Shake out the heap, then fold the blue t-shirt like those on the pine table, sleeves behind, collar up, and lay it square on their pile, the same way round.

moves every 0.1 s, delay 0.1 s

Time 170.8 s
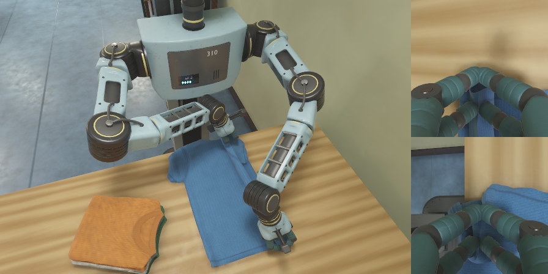C554 R524674383538589523529512405000t519497631i519506632m481507632r481492633e443605328 L555680287541587473410534472000t519504631i519495633m481492629r481507628e567605365

R511502506498500497500 L505500503
R511504506498500497500 L506501503
R511504506498500497500 L506501503
R510505506498500497500 L505500503
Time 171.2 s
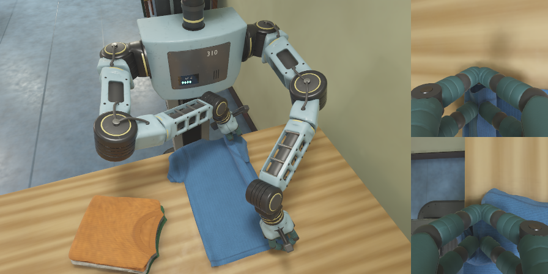C554 R528674385541589520530508405000t519497631i519506632m481507632r481492633e447606329 L557680288541587473410534472000t519504631i519495633m481492629r481507628e568605366

R507507505498500497500 L503501502
R504509503498500497500 L502503501
R501510502497500497500 L500505501
R500511502497500497500 L499505501
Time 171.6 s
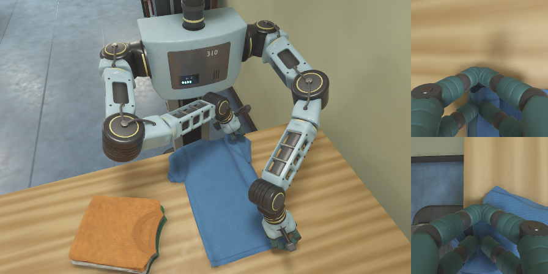C554 R531676386544588518530505405000t519497631i519506632m481507632r481492633e450608330 L558680288541587473410534472000t519504631i519495633m481492629r481507628e569605366

R499511502 L499505501
R500510502498500498500t500526482m500459467r500543466 L500504501
R499507501t500517488i500470478m500469478r500533477
Rt500497497i500495493m500494493r500507492
